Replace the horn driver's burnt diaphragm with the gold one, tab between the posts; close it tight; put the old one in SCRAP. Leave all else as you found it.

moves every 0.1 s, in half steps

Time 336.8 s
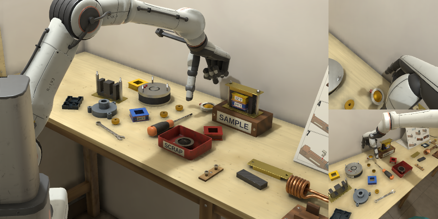C526 R532680665500600500559500581099t521485675i521649676m509562605r486557594l470555585e447588563

Rt500502501i500497501
R499498497t500512502i500488502
R499500497t500517502
R501502498500502500500i500487501
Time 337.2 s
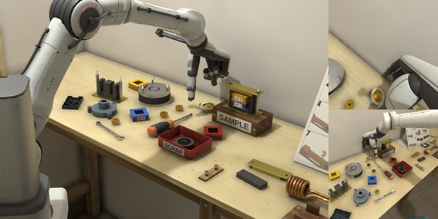C526 R532680665500600500559500581080t521499677i521637678m509562605r486557594l470555585e447588563

R501502498t500509499i500488500
R501502498500502500500t500509500i500489500
R503502497500504500500t500511500i500490500
R503502497501504498500t500512500i500489500
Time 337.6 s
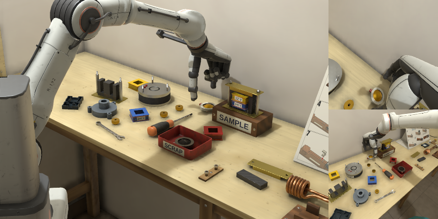C526 R533681665500600500561500579061t521510677i521623678m509562605r486557594l470555585e448589564

R503502497501504498500t500509500i500489500
R503502497500504500500t500509500i500490500
R505502497500506500500t500502500i500495500
R505502497t500502500i500497500
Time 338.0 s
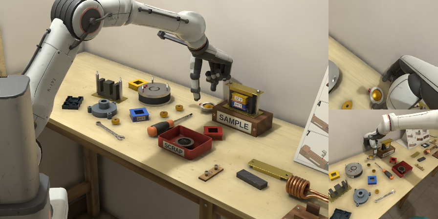C526 R535682665500600500564500577047t521519677i522612678m509562605r486557594l470555585e448589564

R505500497500504500500t500503500
R505500497500504500500
R505500497500504500500i500495499m500500499r500500499l500500499
R503502497501504498500i500499500m500500501r499500500l501500500
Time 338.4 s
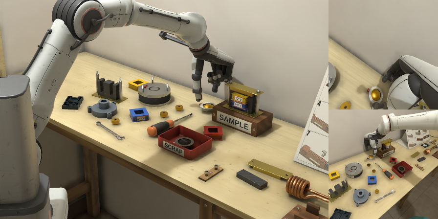C526 R536683665500600500566500575042t521522677i522608678m509562605r486557593l470555584e449590565

R503502497501504498500i500501500m500500501l500500501
R503502497500504500500r500500501l500500501
hold
R501502498500502500500m500500499
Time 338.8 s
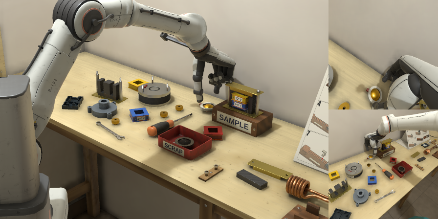C526 R537684664500600500568500574043t521522677i522611678m509562606r486557594l469555585e449590565

R501502498
R499508497
R499514497
R498520499
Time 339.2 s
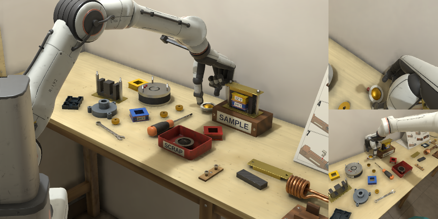C526 R537687664500600500568500573043t521522677i522611678m509562605r486557594l469555585e449591565

R498520499
R499518497
R499516497
R499514497
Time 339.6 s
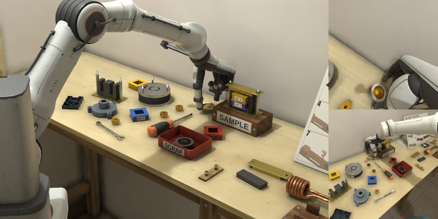C526 R537691664500600500568500573043t521522677i522611678m509562605r486557594l469555585e450592566

R498512499
R498508499
R499506497
R499502497
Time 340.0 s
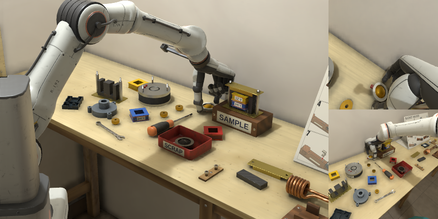C526 R537693664500600500568500573043t521522677i522611678m509562605r486557594l469555585e451592567

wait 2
Rt500505500i500497500
Rt500510500i500491500
Rt500513500i500488500
Rt500511500i500488500
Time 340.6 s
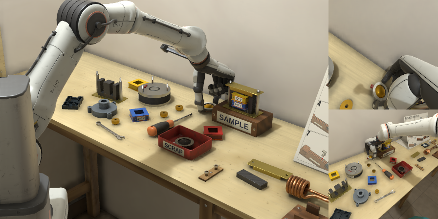C526 R537693664500600500568500573032t521530677i522604678m509562605r486557594l469555585e451592567

Rt500502499i500497499r500500499l501500499
Rt501506498i501494498m500500496r500500496l501501496
Rt501509498i501491498
Rt501510498i501492499m500500495r500500496l501501496
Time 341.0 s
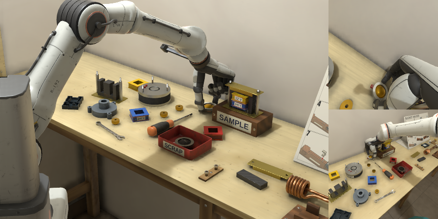C526 R537693664500600500568500573031t522530677i522603678m509562602r486557591l470556582e451592567

Rt501511498i501490498m500500495r500500496l501501496
Rr500500496
Rt500510498m500500496r500501496l500501497
Ri501490499m500500496r500501496l500501497
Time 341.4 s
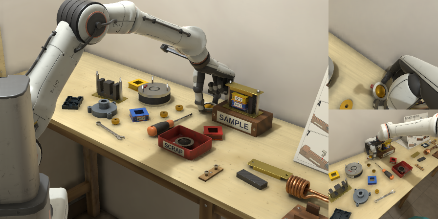C526 R537693664500600500568500573030t522531677i522603678m509562597r486557586l470557578e451592567

hold
Rm500500496r499501496l500501497
R496496499m500501496l500501497
R496494499
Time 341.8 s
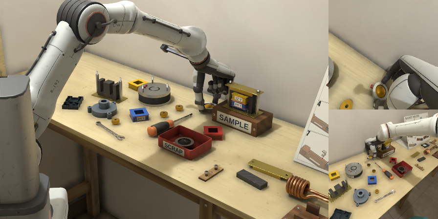C526 R537693664500600500568500573030t521531676i522603678m509562591r486558582l469559574e451592567

R499488497m500502498r500502498
R499472497
R499452497
R498428499
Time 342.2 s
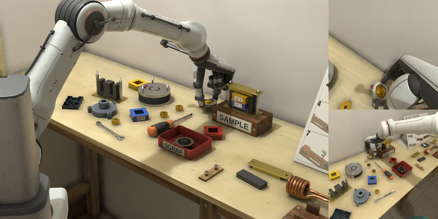C526 R537688664500600500568500573031t521531676i522603678m509564589r486560580l469559573e450591566

R492414500
R472416508500494500500
R448430517500488500500
R425462527500484500500
